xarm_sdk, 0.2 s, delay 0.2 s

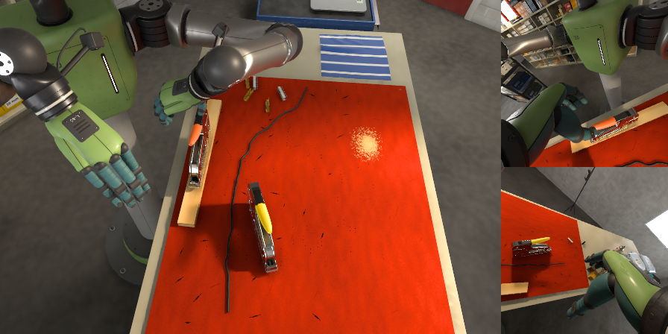R 538 0 368, 0 0 -100, 92 40 0, 96, tips 15 -12 123, 21 106 124, 4 106 125, -13 107 122, -28 104 102. L 362 178 261, -21 13 -97, 55 83 0, 52, tips 15 -14 125, 21 -80 125, 4 -80 125, -12 -81 122, -28 -83 109. Camera 952 27 893, -50 27 -82, 47 88 0
right.set_servo_cartesian([537.6, 0.2, 367.8, 180.0, 0.0, 113.5])
right.set_gripper_position(850)
right.move_thumb(14.9, -12.0, 123.1)
right.move_index(21.1, 105.6, 124.2)
right.move_middle(3.9, 106.3, 125.3)
right.move_ring(-12.6, 106.7, 121.6)
right.move_little(-28.2, 104.3, 102.2)
left.set_servo_cartesian([361.7, 178.4, 260.9, -179.7, -14.1, 146.5])
left.set_gripper_position(457)
left.move_thumb(14.6, -13.6, 124.9)
left.move_index(20.9, -80.4, 125.4)
left.move_middle(4.0, -80.1, 125.2)
left.move_ring(-12.3, -80.9, 121.8)
left.move_little(-27.5, -82.8, 109.0)

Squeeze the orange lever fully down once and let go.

finish()
